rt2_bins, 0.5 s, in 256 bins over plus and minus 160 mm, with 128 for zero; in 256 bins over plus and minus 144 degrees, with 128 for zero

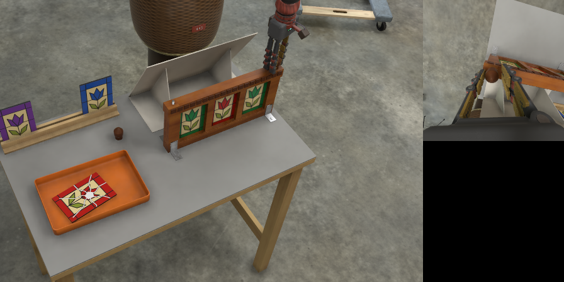R 621 56 235, 1 1 -100, 30 -95 -1, 42. Base. Camera 1642 -869 1354, -54 38 -75, 48 87 9

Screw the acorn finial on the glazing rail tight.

0 128 129 127 127 128 173 174 128 128 128
